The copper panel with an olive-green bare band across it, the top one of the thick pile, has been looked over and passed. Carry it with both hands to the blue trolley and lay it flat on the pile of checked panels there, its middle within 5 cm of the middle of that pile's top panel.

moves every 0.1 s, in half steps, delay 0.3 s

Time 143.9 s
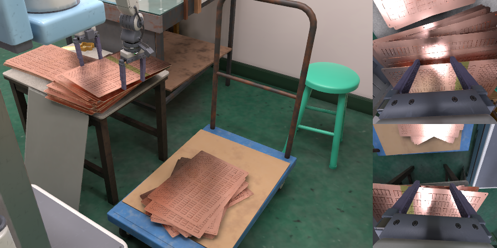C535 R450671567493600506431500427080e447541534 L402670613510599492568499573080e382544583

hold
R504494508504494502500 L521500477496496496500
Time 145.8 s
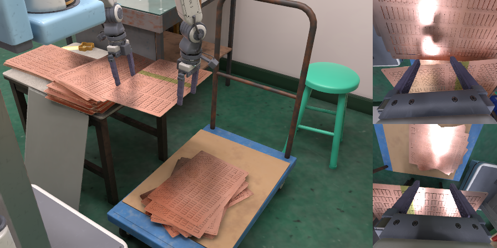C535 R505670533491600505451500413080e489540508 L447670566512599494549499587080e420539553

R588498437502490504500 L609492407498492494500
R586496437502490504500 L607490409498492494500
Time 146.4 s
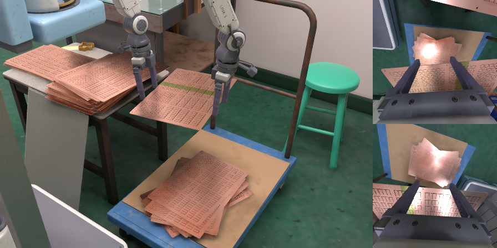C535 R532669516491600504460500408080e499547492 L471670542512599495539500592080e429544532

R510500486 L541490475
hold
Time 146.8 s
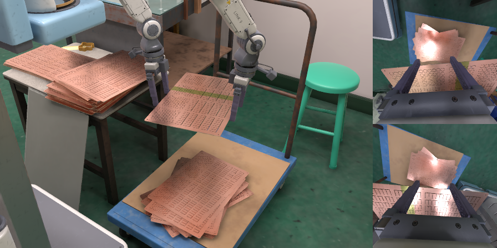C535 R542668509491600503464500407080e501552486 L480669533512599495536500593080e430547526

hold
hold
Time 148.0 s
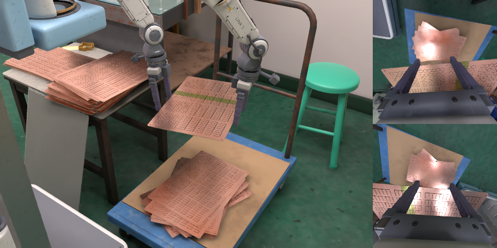C535 R543673509491600503464500407080e501558486 L481674532512599495536500593080e431553525

R484562502e498562500 L518552497e500560498
R484558502e498558500 L518548497e500556498
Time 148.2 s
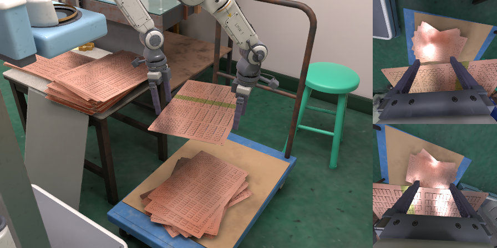C535 R543678509491600503464500407080e501563486 L481679532513599495536500593080e431558525

R486550504e500548500 L518538497e500546498
R486552502e500550500 L518540495e500548498
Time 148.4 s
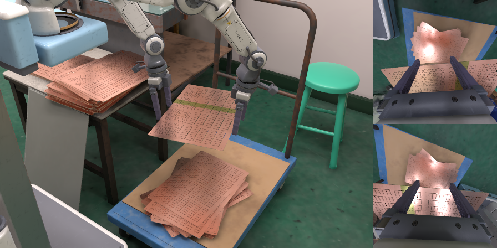C535 R543683509491600503464500407080e501569486 L481685532512599495536500593080e430564525

R486554502e500552500 L518542495e500548498
R484556502e500552500 L518544495e500552498
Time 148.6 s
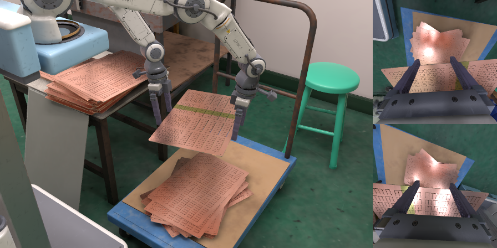C535 R543688509491600503464500407080e501574486 L481690532512599495536500593080e430568525

R484552504e500548502 L518540497e500548500
R484552504e500550502 L518542497e500548500
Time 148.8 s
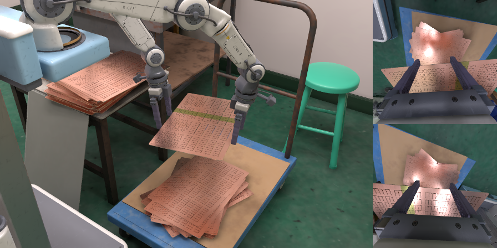C535 R543693509491600503464500407080e501578486 L481694532513599495536500593080e430573525

R486554504e500552500 L518544497e500550500
R486558502e500556500 L518546497e500554498
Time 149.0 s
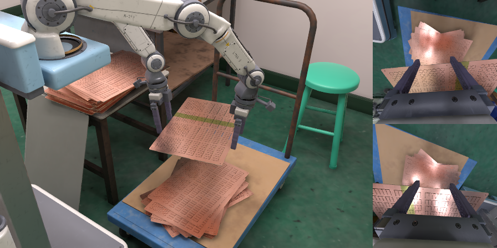C535 R543697508491600503464500407080e501583486 L481699532513599495536500593080e430578525

R486558502e500556500 L518546497e500554498
R484556502e500552500 L518544497e500552498
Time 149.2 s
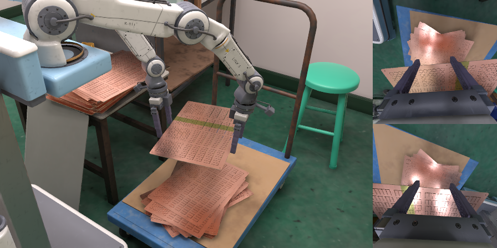C535 R543702509491600503464500407080e501587486 L481703532513599495536500593080e430582525

R484552502e500548502 L518542497e500548498
R484554504e500550500 L518544497e500550498
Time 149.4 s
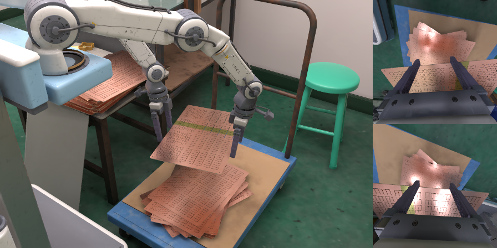C535 R543707509491600503464500407080e501593486 L481708532513599495536500593080e430587525

R486558504e498556500 L518546497e500554498
R486556504e500554500 L518544497e500552498
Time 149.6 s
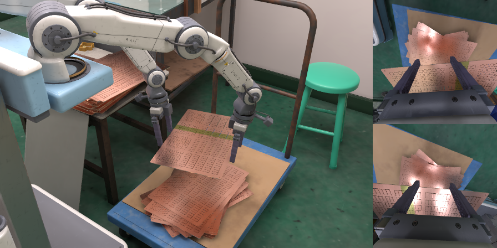C535 R543712508491600503464500407080e501597486 L481713532513599495536500593080e430592525

R484556502e500554500 L518544495e500552498
R484554502e500550500 L518542495e500550498
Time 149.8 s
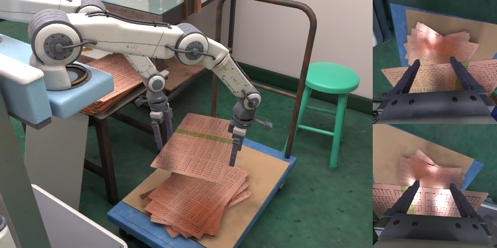C535 R543716509491600503464500407080e501602486 L481718532513599495536500593080e430597525

R484552502e500548500 L518542495e500548498
R486554504e500550500 L518542497e500550500
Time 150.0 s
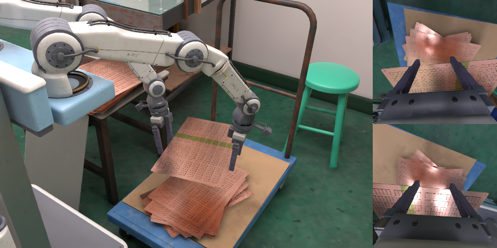C535 R543722509491600503464500407080e501607486 L481724532513599495536500593080e430601525

R486554504e500552500 L518544497e500550500
R484556504e500554500 L518544497e500552500
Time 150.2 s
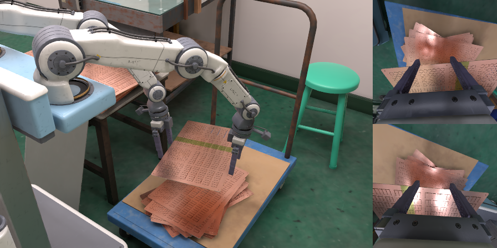C535 R543726509491600503464500407080e501611486 L481727532512599495536500593080e430606525

R484552502e500548500 L518542497e500548500
R484552502e500548500 L518540497e500548498
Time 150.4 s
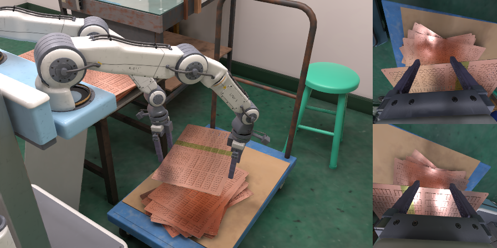C535 R543730509491600503464500407080e501616486 L481732532513599495536500593080e430611525

R486552502e500548500 L518540497e500548498
R486556502e500552500 L518544497e500550498
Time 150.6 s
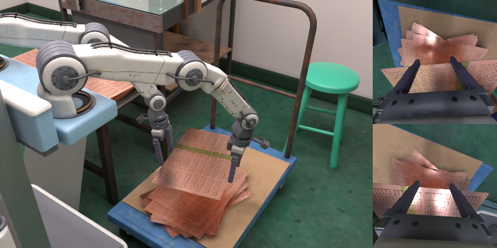C535 R543735509491600503464500407080e501621486 L481736532513599495536500593080e430615525

R486556504e500554500 L518546497e500552498
R484558504e500556500 L518548497e500554498
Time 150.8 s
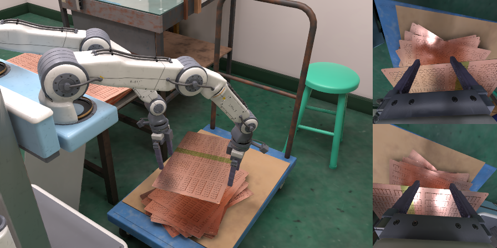C535 R543741509491600503464500407080e501625486 L481742532513599495536500593080e430620525

R484558504e500554500 L518546497e500554498
R484558502e500554500 L518546495e500554498
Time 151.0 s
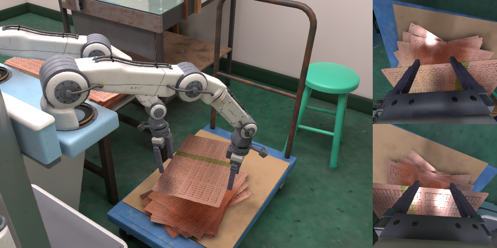C535 R543744509491600503464500407080e501630486 L481745532513599495536500593080e430625525

R486554502e500550500 L518542495e500550498
R486552502e500550500 L518542495e500548498
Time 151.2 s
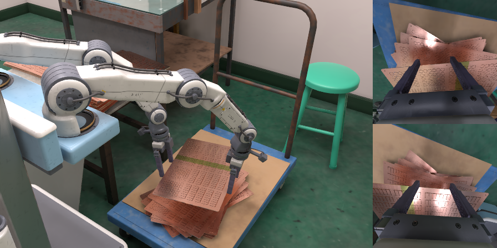C535 R543750509491600503464500407080e501635486 L481752532513599495536500593080e430630525

R486550504e500546502 L518538497e500546500
R484544504e502540502 L518534497e502540500
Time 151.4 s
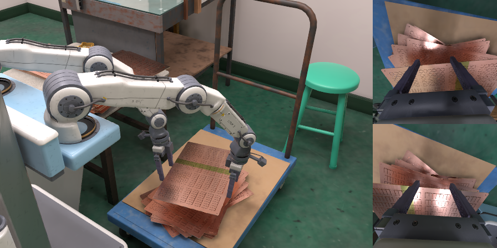C535 R543755509491600503464500407080e501640486 L481757532512599495536500593080e430634525

R486538504e502532502 L518526497e502532500
R486528502 L520518497
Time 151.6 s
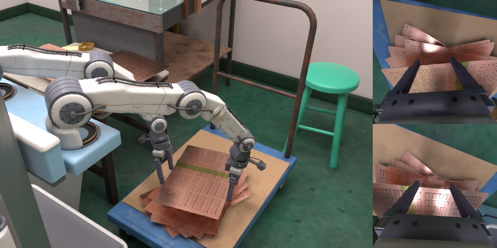C535 R543759508491600503464500407080e501644486 L481760532513599495536500593080e430639525

R486520502e500518500 L518510497e500518498
R484512502 L518502497
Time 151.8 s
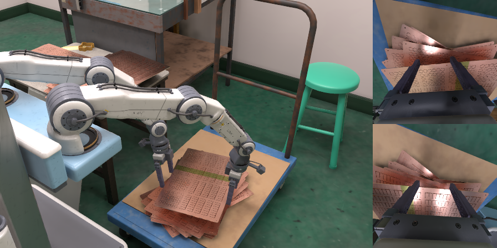C535 R543762509491600503464500407080e501647486 L481764532513599495536500593080e431642525

hold
hold
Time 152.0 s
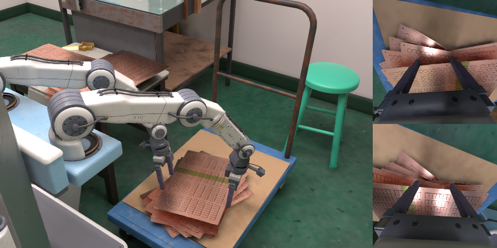C535 R543765509491600503464500407080e501649486 L481766532513599495536500593080e431644525

hold
R484508502 L518496497
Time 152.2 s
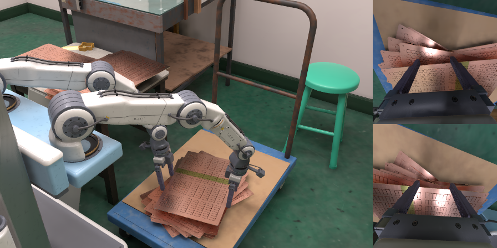C535 R543765509491600503464500407080e501649486 L481767532513599495536500593080e431644525

R484512502 L518500497
R484516502 L518502495
R484518504 L518502495
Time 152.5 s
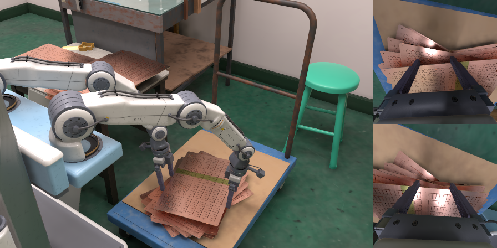C535 R543765509491600503464500407080e501649486 L481767532513599495536500593080e431644525

R486518504 L518502497
R486518504 L518502497
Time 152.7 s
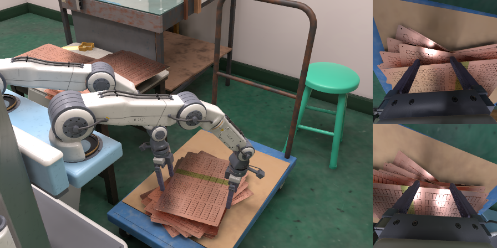C535 R543766508491600503464500407080e501651486 L481768532513599495536500593080e430645525

R484518502 L518504497
R484518502 L518504497
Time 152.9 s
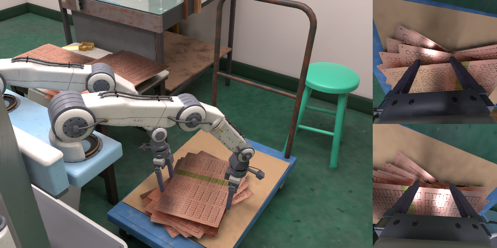C535 R543768509491600503464500407080e500652486 L481768532513599495536500593080e430646525

R484518502 L518506497
R486518502 L520506497
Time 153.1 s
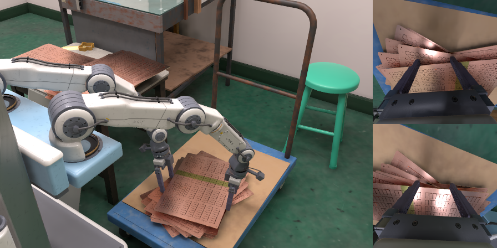C535 R543769509491600503464500407080e500654486 L481769532513599495536500593080e430647525

R500498500500500500500 L500500500500500500500
hold
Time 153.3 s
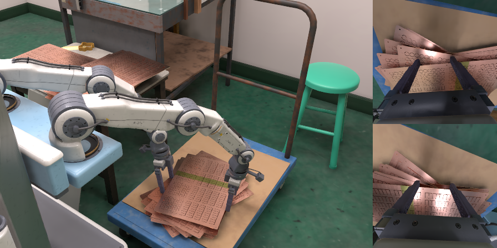C535 R543770509491600503464500407080e500656485 L481770532513599495536500593080e430648525

hold
hold
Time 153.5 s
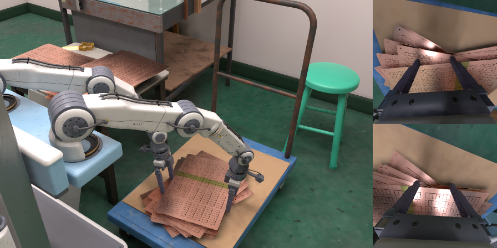C535 R543771509492600503464500407080e499657485 L481770532512599495536500593080e430648525

hold
hold
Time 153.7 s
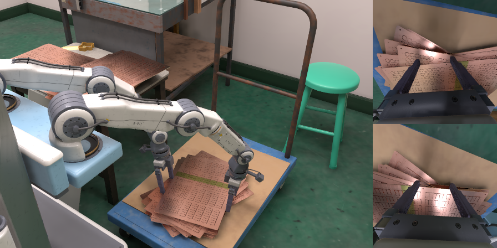C535 R543770509492600503464500407080e500656486 L481770532512599495535500594080e430648525

R504498498500500500500 L494498502500500502500
R510496496500500498500 L490496504502500504500
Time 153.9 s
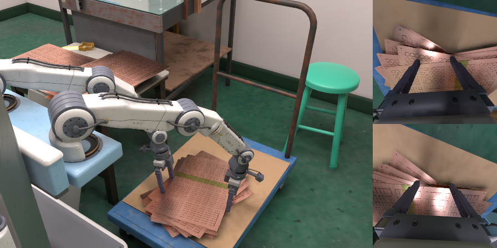C535 R543770509492600503464500407080e500656486 L481770532512599495536500593080e430648525

R514486494498500494500 L486486506502500508500
R514470494498500492500 L486470506502500510500
R512438496496500492500 L488440504504500510500
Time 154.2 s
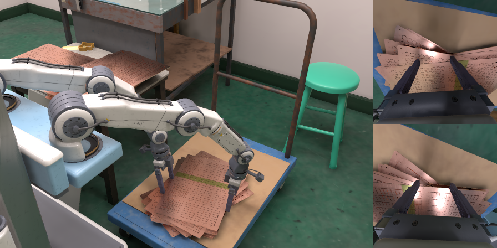C535 R543770508492600503464500407080e500656485 L480770532512599495536500593080e430648525

R510412498498500494500 L490412504504500508500
R506392500498500496500 L494392502502500506500
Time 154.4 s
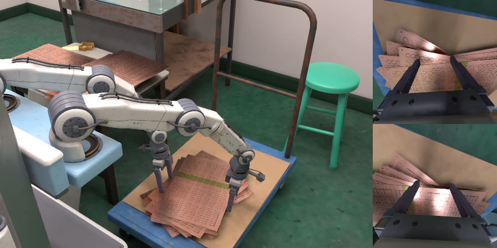C535 R544769508493600503464500407080e501652486 L479769533509599496536500593080e430646525

R502390498 L496390502
R500402498498500498500 L496402500500500504500
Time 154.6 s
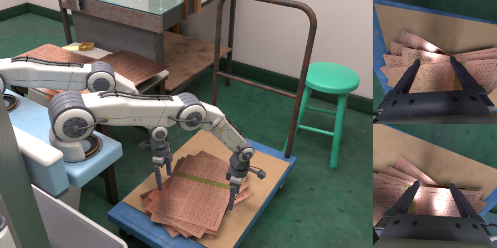C535 R545763507496600502464500407080e502643486 L478763533506600498536500593080e431638525

R500422500 L498422500
R498454500 L498454500
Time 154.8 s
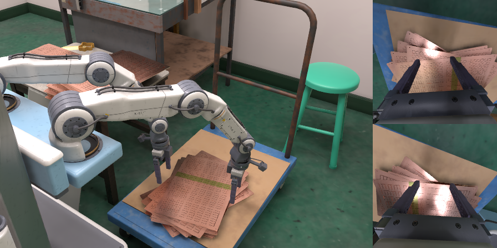C535 R546753507497600501464500407080e502632487 L478753534505600498536500593080e431628525

R500478500 L500480500
hold
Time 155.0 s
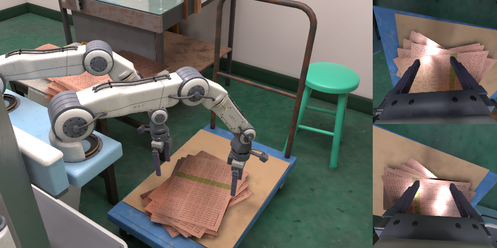C535 R546744507498600501464500407080e502625487 L477744534504600498535500593080e430621525

hold
R500500500
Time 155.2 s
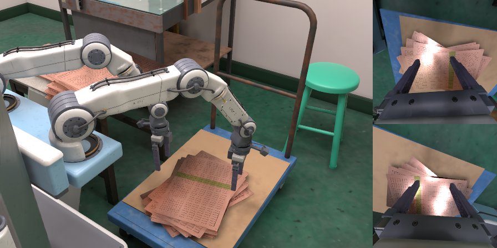C535 R546740507498600501464500407080e502622487 L477740534504600498536500593080e430619525

hold
hold
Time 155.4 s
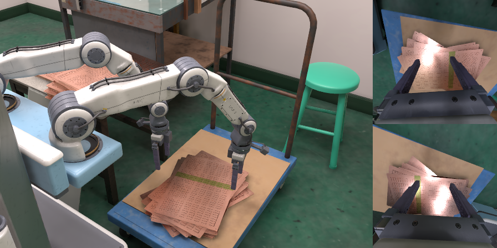C535 R546740507498600501464500407080e502622487 L477740534504600498536500593080e430619525

hold
hold
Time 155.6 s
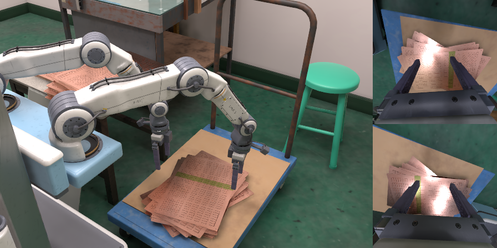C535 R546740507498600501464500407080e502622487 L477740534504600498536500593080e430619525

hold
hold
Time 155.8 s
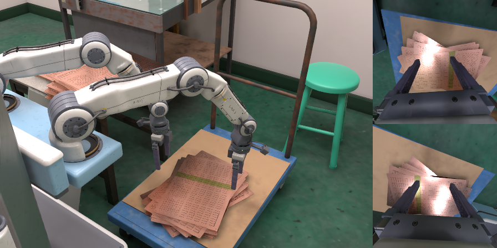C535 R546740507498600501464500407080e502622487 L477740534504600498536500593080e430619525

hold
hold
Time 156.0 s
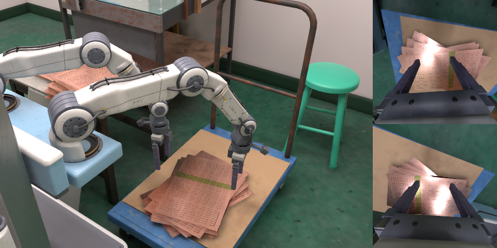C535 R546740507498600501464500407080e502622487 L477740534504600498536500593080e430619525

hold
hold
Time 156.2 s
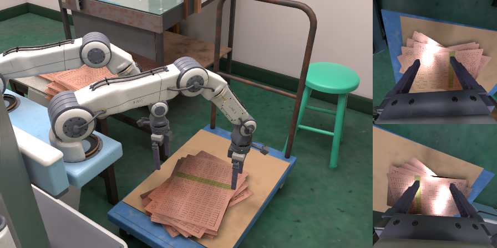C535 R546740507498600501464500407080e502622487 L477740534504600498536500593080e430619525

done
